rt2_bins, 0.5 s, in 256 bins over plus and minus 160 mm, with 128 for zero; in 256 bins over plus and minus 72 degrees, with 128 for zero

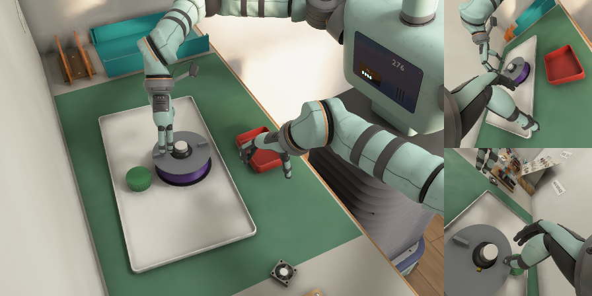R 597 -171 107, 4 0 -100, 48 88 2, 35, tips 13 16 104, 18 63 105, 3 63 105. L 461 21 124, 0 0 -100, -46 89 0, 80, tips 13 7 104, 18 -86 105, 4 -85 105. Base. Camera 823 448 761, -35 -59 -72, -85 53 -2

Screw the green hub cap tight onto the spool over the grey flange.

0 168 124 124 128 130 108 104 128 123 128 128 133 128 128 133 128 128 128 128 128 128 128 3 128 128 128 128 128 128 128 128 128 128 128 128
